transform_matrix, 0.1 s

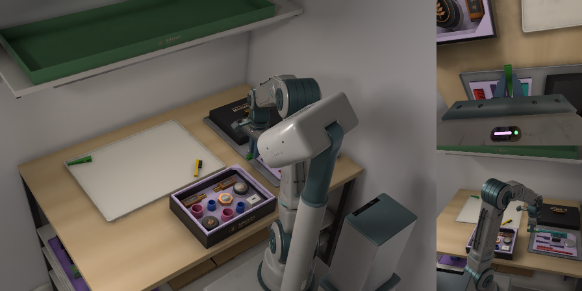R 454 -207 56, 1 0 -100, 100 -3 0, 12. Base. Camera -473 721 1145, 60 -49 -63, -61 -79 4
matrix: 0.035 0.999 0.005 0.454 0.999 -0.035 0.001 -0.207 0.001 0.005 -1.000 0.056; gripper: 0.012
base: 0.000 0.000 0.000

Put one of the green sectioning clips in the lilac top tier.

matrix: 0.040 0.999 0.000 0.417 0.999 -0.040 -0.002 -0.251 -0.002 0.000 -1.000 0.050; gripper: 0.000
